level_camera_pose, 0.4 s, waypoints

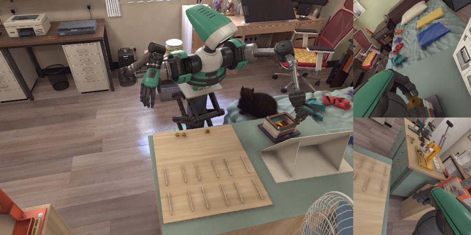R -101 616 842, 0 100 0, -27 0 -96, 96, tips 15 -12 123, 21 106 124, 4 106 125, -13 107 122, -28 104 102. L 684 823 915, 0 100 0, -85 0 -52, 17, tips 16 -30 124, 23 -62 125, 6 -62 125, -10 -40 63, -21 -39 57. Base. Camera 925, 0 66 75, 100 0 0
R475654460500600500473500404096t500500500i500500500m500500500r500500500l500500500 L671706479500600500415500448017t500500500i500500500m500500500r500500500l500500500 B500500500

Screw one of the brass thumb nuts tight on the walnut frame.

L671706479500600500405500531002t499488497i499504498m500505498r500500496l500500497
